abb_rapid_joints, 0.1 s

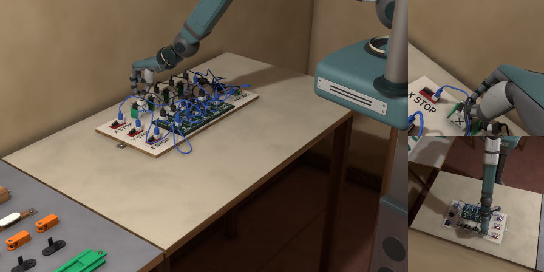R joints -20 71 74 -15 10, 735 264 99, 18 17 -97, 96 20 21, 5, tips 17 32 124, 16 60 125, 7 45 62. Torso joints 836. Base. Camera -654 1175 867, 67 -56 -49, -64 -76 -1
MoveAbsJ [-19.8,71.0,74.1,-14.8,9.5], vmax, fine, tool0;
g_MoveTo 5.1;
Set_thumb [16.8,32.4,124.4];
Set_index [15.7,60.1,125.0];
Set_middle [6.9,45.0,62.1];
Set_torso [836.2];
Set_base [0.0,0.0,0.0];

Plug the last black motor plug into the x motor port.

MoveAbsJ [-19.8,71.2,75.1,-17.4,14.0], vmax, fine, tool0;
g_MoveTo 0.0;
Set_thumb [17.5,39.4,122.7];
Set_index [16.6,53.8,123.1];
Set_middle [6.8,45.1,62.1];
